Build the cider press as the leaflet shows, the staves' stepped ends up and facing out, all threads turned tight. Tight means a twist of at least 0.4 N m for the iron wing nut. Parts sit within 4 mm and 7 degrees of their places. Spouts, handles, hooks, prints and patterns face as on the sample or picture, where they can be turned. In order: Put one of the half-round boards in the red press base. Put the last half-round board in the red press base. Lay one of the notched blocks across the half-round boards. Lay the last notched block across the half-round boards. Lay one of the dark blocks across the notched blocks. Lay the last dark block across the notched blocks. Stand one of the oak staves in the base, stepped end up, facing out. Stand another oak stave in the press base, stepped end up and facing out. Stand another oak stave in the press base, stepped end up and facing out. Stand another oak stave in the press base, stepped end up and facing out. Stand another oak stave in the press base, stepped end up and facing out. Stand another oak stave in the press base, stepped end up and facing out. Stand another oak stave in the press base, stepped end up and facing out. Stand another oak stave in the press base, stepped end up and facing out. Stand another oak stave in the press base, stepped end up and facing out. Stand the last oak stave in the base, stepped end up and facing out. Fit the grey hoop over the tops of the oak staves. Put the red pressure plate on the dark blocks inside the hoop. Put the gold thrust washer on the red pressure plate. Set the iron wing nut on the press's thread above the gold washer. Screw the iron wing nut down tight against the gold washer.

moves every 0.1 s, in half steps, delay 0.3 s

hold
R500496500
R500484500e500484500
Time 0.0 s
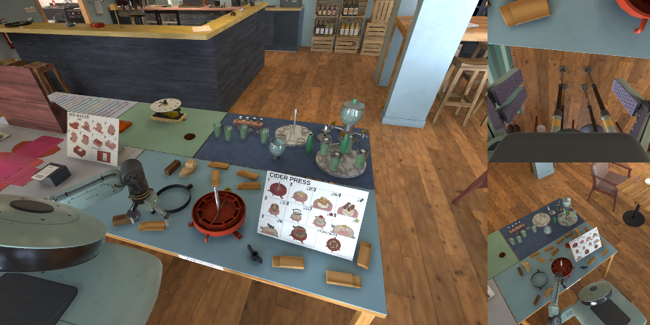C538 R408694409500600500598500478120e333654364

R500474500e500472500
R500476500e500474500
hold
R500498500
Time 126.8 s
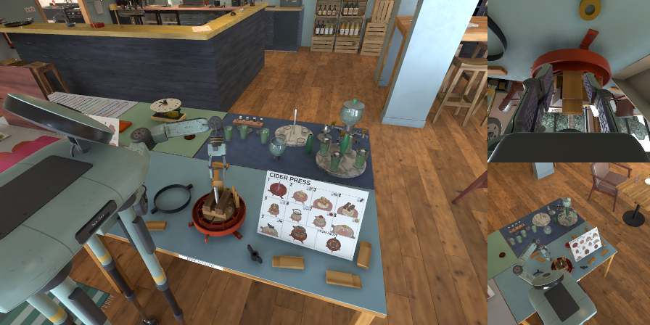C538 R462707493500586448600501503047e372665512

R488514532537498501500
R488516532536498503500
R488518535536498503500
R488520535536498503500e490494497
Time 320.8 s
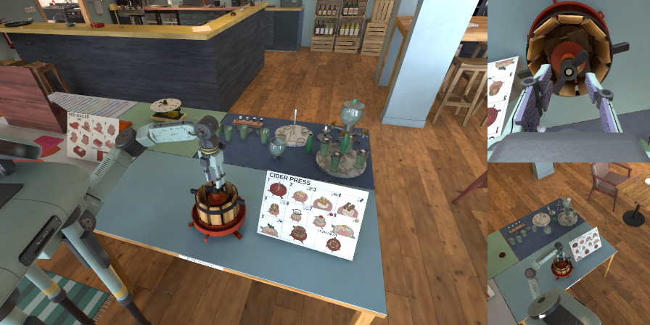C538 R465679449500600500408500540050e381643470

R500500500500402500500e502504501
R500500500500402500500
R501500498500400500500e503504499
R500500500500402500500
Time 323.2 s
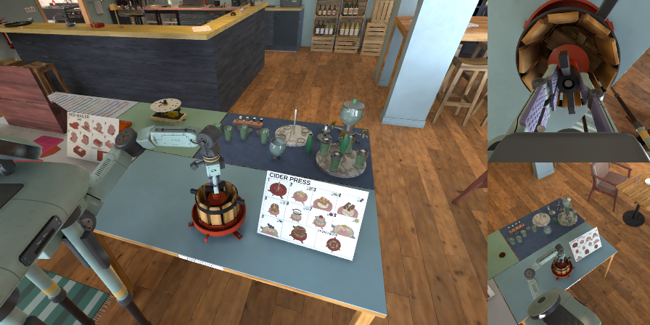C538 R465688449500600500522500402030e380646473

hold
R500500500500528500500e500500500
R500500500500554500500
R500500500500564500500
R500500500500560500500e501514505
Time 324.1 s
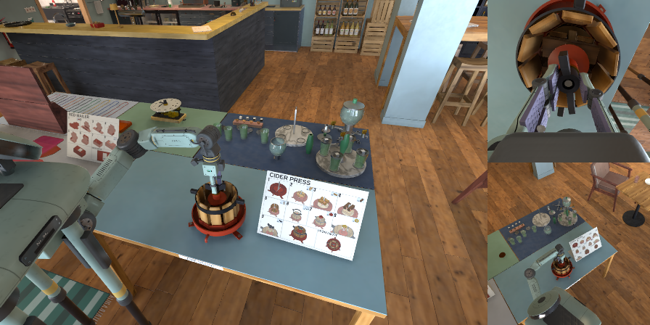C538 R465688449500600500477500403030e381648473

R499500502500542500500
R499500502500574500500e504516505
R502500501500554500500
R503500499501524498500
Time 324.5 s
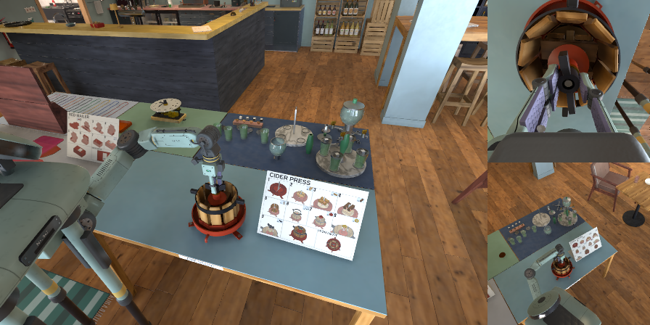C538 R465688449499600500464500407030e381650474

hold
hold
R504500498499516497500
R504500498499526497500
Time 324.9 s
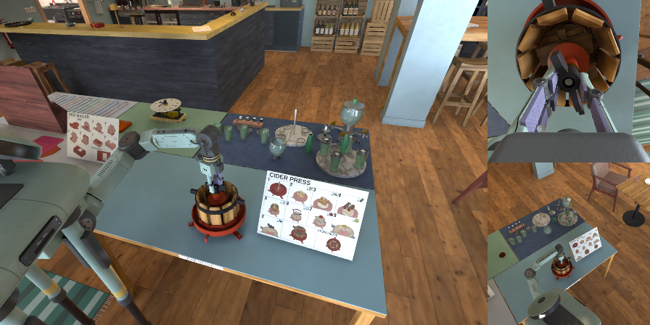C538 R465688449499600500444500417029e382651474

R504500498498524499500
R502500497500514500500
hold
hold
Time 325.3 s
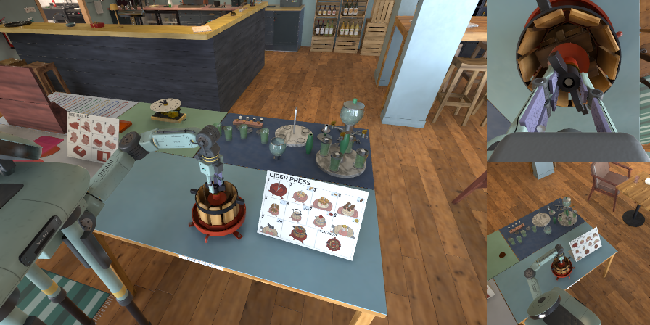C538 R465688449500600500437500422030e382652475

R502500497500504500500
R502500497500498500522
hold
hold
hold
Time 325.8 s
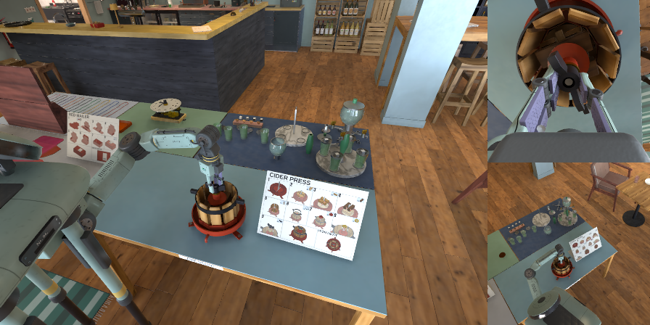C538 R465688449500600500438500422031e382652475

hold
hold
R500494500500498500500
R500470500500496500500e498482492
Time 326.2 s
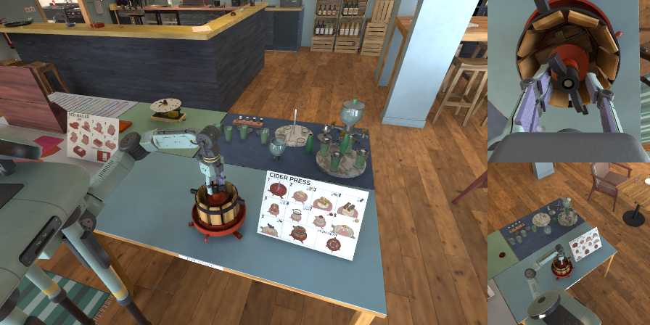C538 R465688449500600500437500422052e382652474

R500442500500494500500e501468482
R500416500500486500500e507456474
R500402500500478500500e508452467
R500408500500478500500e509454466
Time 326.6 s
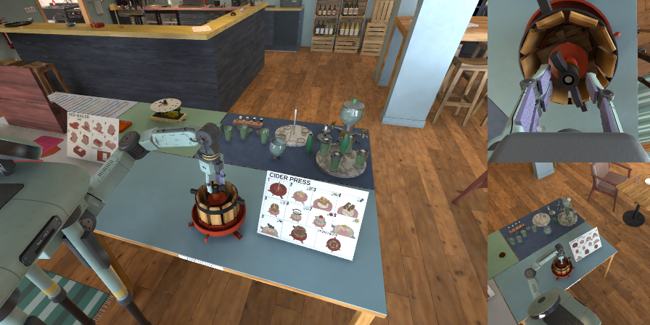C538 R465682449500600500440500420052e382648472

R500428500500482500500
R500460500500488500500
R500488500
hold
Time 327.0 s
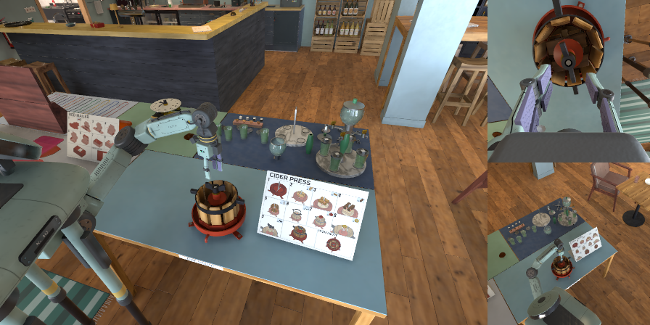C538 R465663449500600500452500412052e384639466

hold
hold
hold
hold
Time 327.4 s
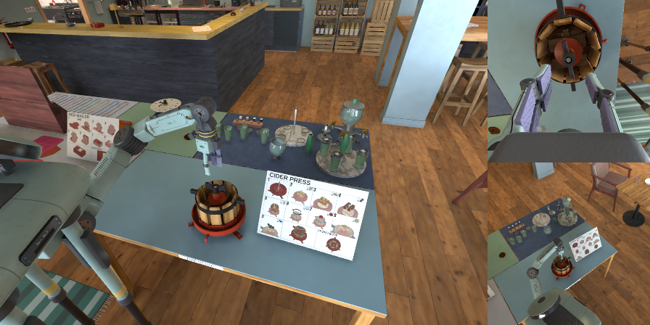C538 R465661449500600500454500411052e385638465

hold
hold
hold
hold
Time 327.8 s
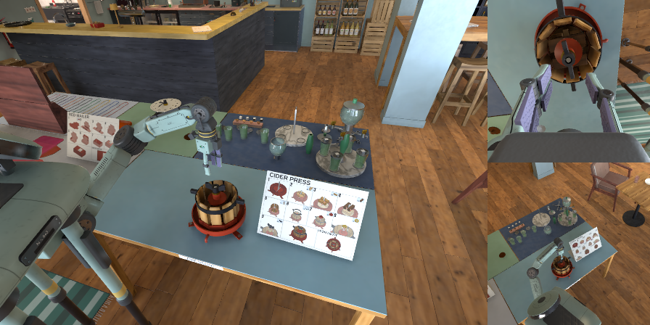C538 R465661449500600500454500411052e385638465

hold
hold
hold
hold
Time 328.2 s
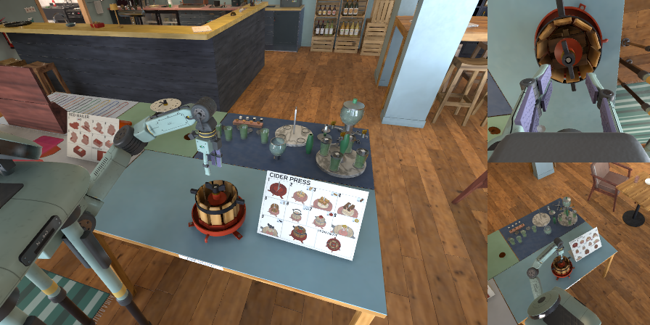C538 R465661449500600500454500411052e385638465

done
